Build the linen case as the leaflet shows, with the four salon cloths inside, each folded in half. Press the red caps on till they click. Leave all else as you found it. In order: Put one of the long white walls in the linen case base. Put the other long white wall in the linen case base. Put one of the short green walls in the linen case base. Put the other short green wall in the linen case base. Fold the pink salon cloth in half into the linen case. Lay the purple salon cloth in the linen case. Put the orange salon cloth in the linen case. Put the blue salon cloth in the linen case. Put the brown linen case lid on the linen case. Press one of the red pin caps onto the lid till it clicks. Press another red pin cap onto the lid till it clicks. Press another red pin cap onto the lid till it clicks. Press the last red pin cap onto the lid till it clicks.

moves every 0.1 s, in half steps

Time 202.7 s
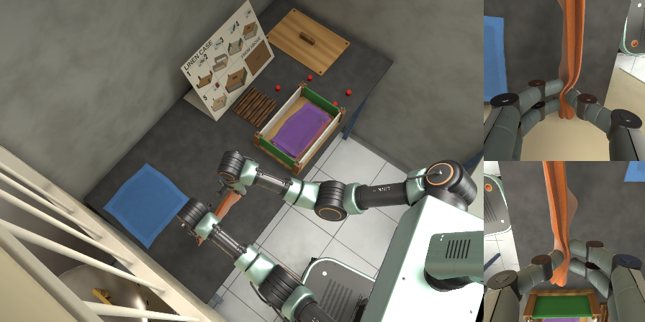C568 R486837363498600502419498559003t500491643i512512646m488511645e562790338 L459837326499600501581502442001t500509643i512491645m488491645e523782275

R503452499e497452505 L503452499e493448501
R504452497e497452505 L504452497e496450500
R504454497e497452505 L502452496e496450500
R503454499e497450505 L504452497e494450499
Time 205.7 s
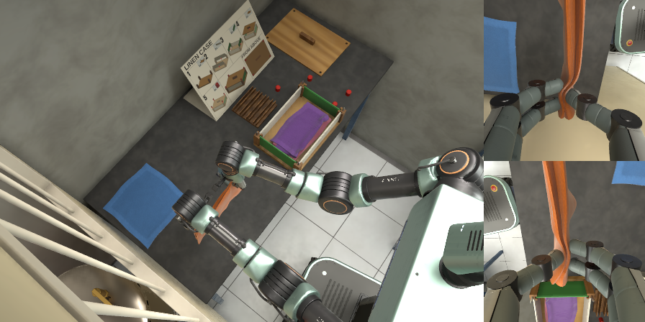C568 R486821364498600502419498559003t500491643i512512646m488511645e562772339 L459821327499600501581502441001t500509643i512491645m488491645e522763276

B529483486
B539478482
B546474479
B552471476
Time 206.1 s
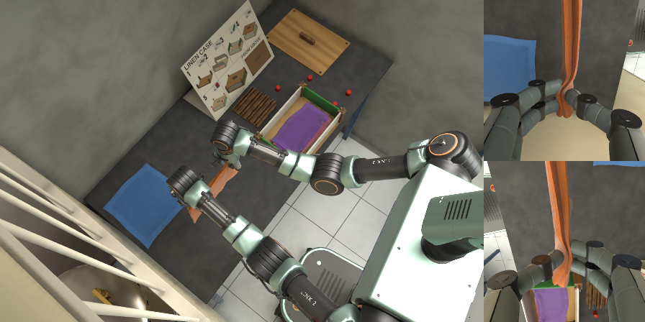C568 R482821380498600502422497562003t500491643i512512646m488511645e556771356 L454821344499600502579502438001t500509643i512491645m488491645e512762295

B554469474
Rt500520489 B555468473
B553469474
B549471476
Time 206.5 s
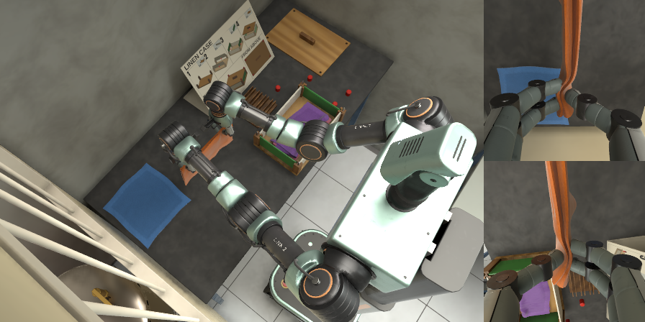C568 R476822412499600502426498568003t500491643i512512646m488511645e549772381 L446822379499600501574501433001t500509643i512491645m488491645e501763324

Rm500483492 Lm500516493 B544474478
R505496496500500500500 B538478482
B529484486
B520489491
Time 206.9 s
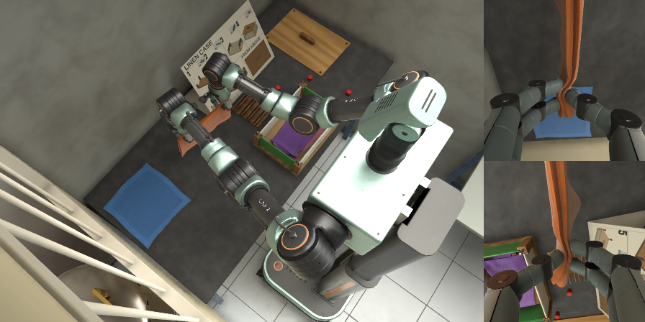C568 R474822440499600501431498572003t500491643i512512646m488511645e545772400 L442821408499600501570501428001t500509643i512491645m488491645e495764345

B508495496
R504492488 B502494499
B499485499
B500471499
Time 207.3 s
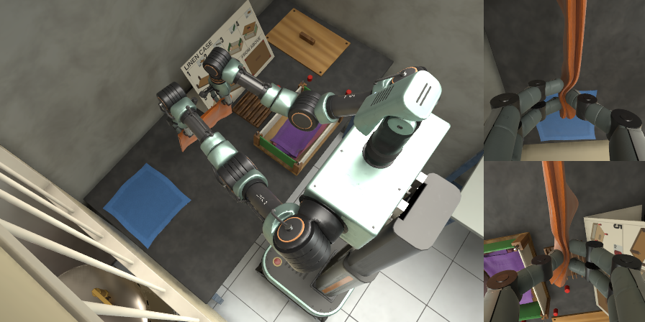C568 R474821442499600502431498573003t500491643i512512646m488511645e547772404 L442821411499600501569502428001t500509643i512491645m488491645e496764350

B501459499
B502447498
B502439497
B502435497
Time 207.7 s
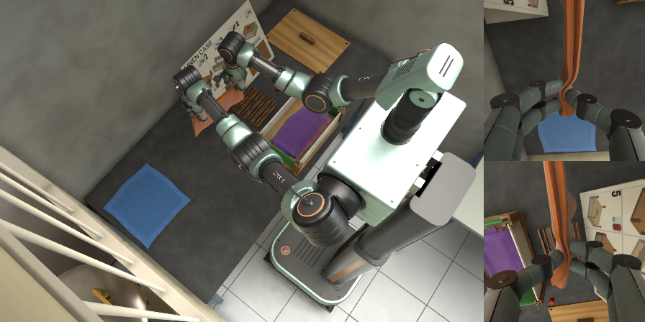C568 R488822461499600502432498573003t500491643i512512646m488511645e559772421 L455821430499600501569501427001t500509643i512491645m488491645e507763367

B502432497
B501433498
B501436497
B501440497
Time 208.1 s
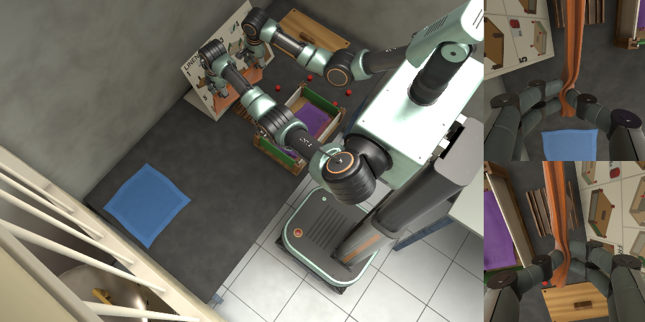C568 R504821481499600502432498573003t500491643i512512646m488511645e576772443 L471821450499600501568502427001t500509643i512491645m488491645e524763389

B501448497
B501457499
B501467499
B501480499
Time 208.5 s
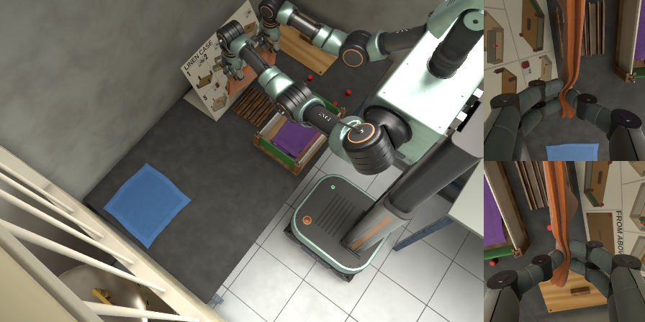C568 R518822499499600501433498574003t500491643i512512646m488511645e588772458 L484821468499600501568501426001t500509643i512491645m488491645e536763405

hold
hold
hold
hold
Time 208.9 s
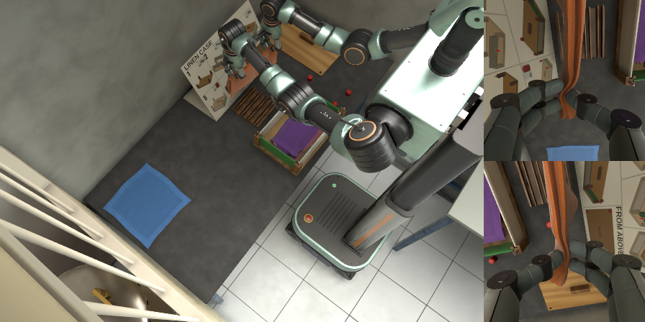C568 R519821500499600502433498574003t500491643i512512646m488511645e589772459 L485821469499600501568502426001t500509643i512491645m488491645e537763406

hold
hold
B500500500
hold
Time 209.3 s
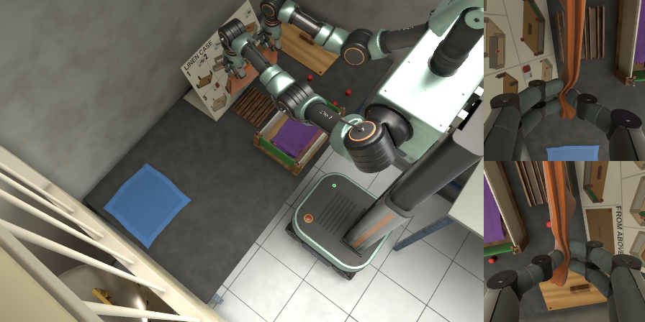C568 R519821501499600502433498574003t500491643i512512646m488511645e589772460 L486821470499600501568502426001t500509643i512491645m488491645e537763406

hold
L499498493
hold
hold
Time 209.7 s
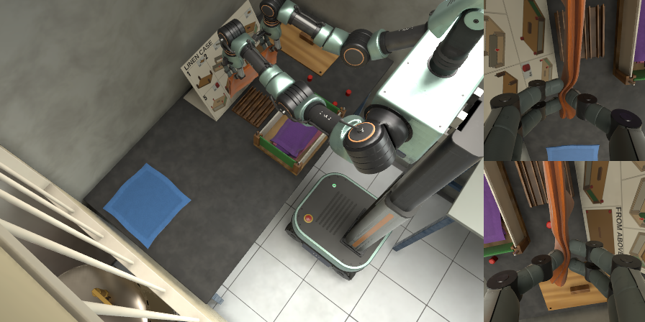C568 R519821500499600502433498574003t500491643i512512646m488511645e589772460 L485821469499600501568502426001t500509643i512491645m488491645e537763406

hold
hold
hold
hold
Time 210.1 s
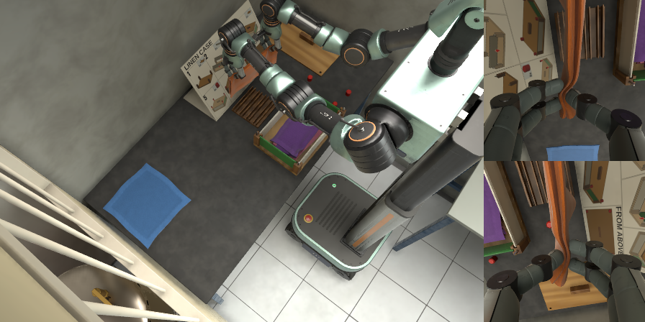C568 R519821500499600502433498574003t500491643i512512646m488511645e589772460 L486821470499600501568502426001t500509643i512491645m488491645e537763406

hold
hold
R505500496497498501500 L507500490501498498500
R508504493495494502500 L515504485503494495500
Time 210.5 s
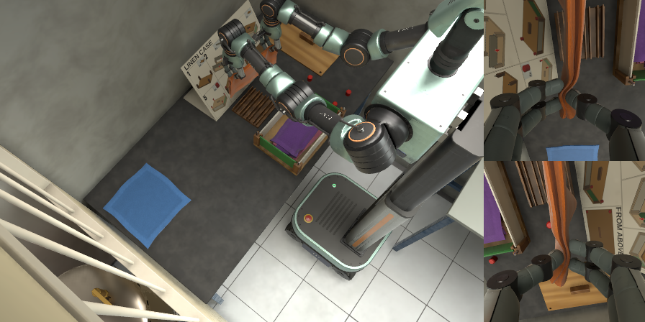C568 R519821500499600502433498574003t500491643i512512646m488511645e589772460 L486821469499600501568502426001t500509643i512491645m488491645e537764406

R510510489492490503500 L521510477505490491500
R511512488491486504500 L525512470506488489500
R512514486489486503500 L528514467506486489500
R515514485489486503500 L528514467505486487500
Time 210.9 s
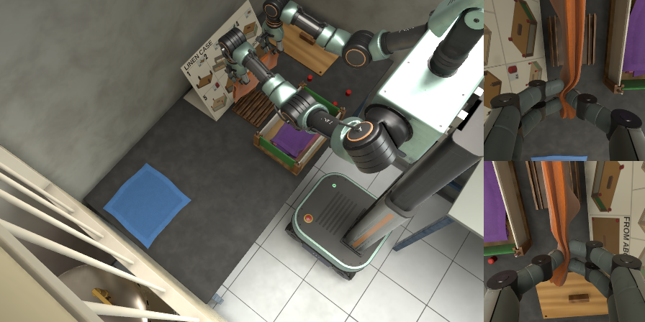C568 R520824498497600494426501567003t500491643i512512646m488511645e591774460 L490824464506600506574499432001t500509643i512491645m488491645e540771401

R520516483488488505500 L529514470506490488500
R524514481486492506500 L529514470507494486500
R531514475485494508500 L534516468509496487500
R534512473485498508500 L534512468509500487500
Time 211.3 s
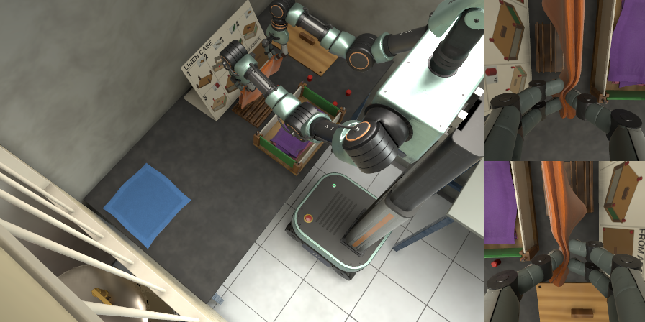C568 R525827494493599485422504562003t500491643i512512646m488511645e596778459 L496827459515598511577496437001t500509643i512491645m488491645e544779395

R539514473485498508500 L534512468509502487500
R537512472483498507500 L534512470509502487500
R537512472484498505500i500482492 L535514471506500488500
R537512472486498502500 L534514470505502487500
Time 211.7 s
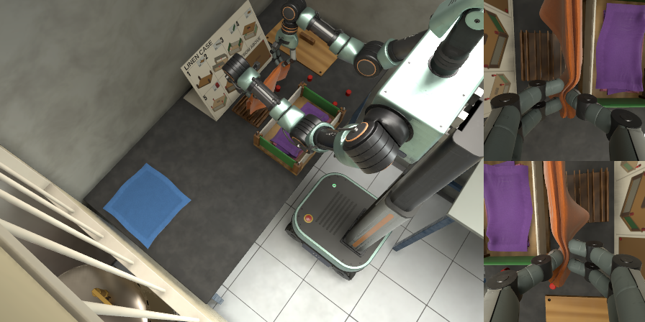C568 R532830488489596474421507561003t500491643i512512646m488511645e603785458 L504830453524596517576493435001t500509643i512491645m488491645e548785389

R537512472487498502500 L534512468505502487500
R536512474487498502500 L534512468504502488500
R536512474488498501500 L535510471504502488500
R534510473490498502500 L533510472503502490500
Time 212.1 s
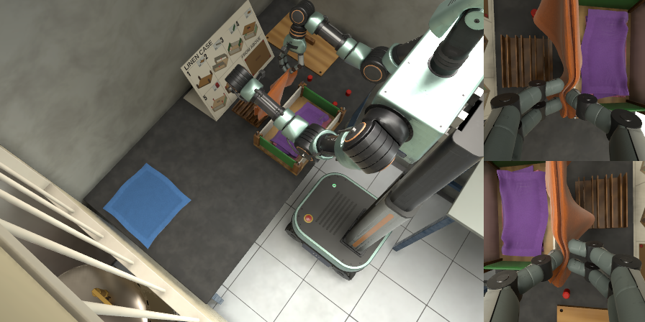C568 R539833482488593465420512559003t500491643i512512646m488510645e610789455 L511833447532593520574488434001t500509643i512491645m488491645e551789383

R532508474492498503500 L530508473504500493500
R531506475494500503500 L530508473505500494500
R530504477496500503500 L529504475506500497500
R531504475496500503500 L529504475505500496500
